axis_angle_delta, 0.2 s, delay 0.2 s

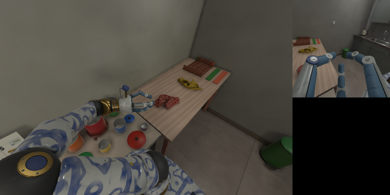R 253 -179 410, -50 -86 -10, -78 49 -39, 30, tips 0 -23 147, 19 11 146, -19 11 146. Base. Head -44 45. Camera -2 95 812, 51 -49 -71, -69 -72 0

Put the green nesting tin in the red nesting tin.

position: 6.3 -1.0 -5.5; rotation: -0.04 -0.99 0.10 22.6; gripper: 3.0; thumb: 0.0 0.1 -0.1; index: 0.0 0.0 0.0; middle: 0.0 0.0 0.0
base: 0.0 0.0 0.0
